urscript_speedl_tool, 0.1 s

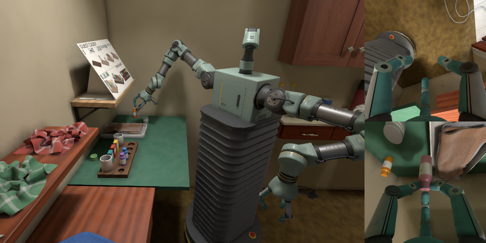R -315 546 1392, -61 79 6, -47 -30 -83, 17, tips 0 -19 146, 15 10 146, -11 6 143. L 373 607 538, 0 100 0, 8 0 -100, 60, tips 0 38 146, 33 -19 146, -33 -19 146. Base. Camera 1511, 2 43 90, 100 -4 0

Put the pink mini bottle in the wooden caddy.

speedl(in_tool([0.105, 0.137, -0.029, -0.08, 0.05, -0.14]), a=5) # right
rq_move(251) # right
set_thumb([0.000, 0.000, 0.000]) # right
set_index([0.000, 0.000, 0.000]) # right
set_middle([0.000, 0.000, 0.000]) # right
speedl(in_tool([0.000, 0.000, 0.000, 0.00, 0.00, 0.00]), a=5) # left
rq_move(148) # left
set_thumb([0.000, 0.000, 0.000]) # left
set_index([0.000, 0.000, 0.000]) # left
set_middle([0.000, 0.000, 0.000]) # left
set_base([0.000, 0.000, 0.00])
